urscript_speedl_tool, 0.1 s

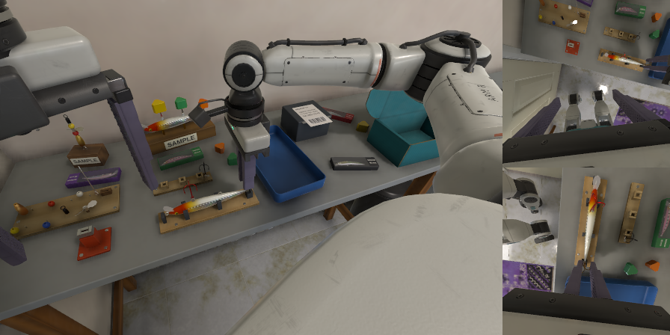R -12 394 384, 0 100 3, -36 -2 93, 18. L -179 212 162, 0 100 0, 72 0 69, 128. Base. Camera 1296, 0 68 73, 100 0 0

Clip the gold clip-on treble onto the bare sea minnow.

speedl(in_tool([-0.004, -0.002, 0.032, 0.00, 0.00, 0.00]), a=5) # right
rq_move(255) # right
speedl(in_tool([0.000, 0.000, 0.000, 0.00, 0.00, 0.00]), a=5) # left
rq_move(0) # left
set_base([0.000, 0.000, 0.00])
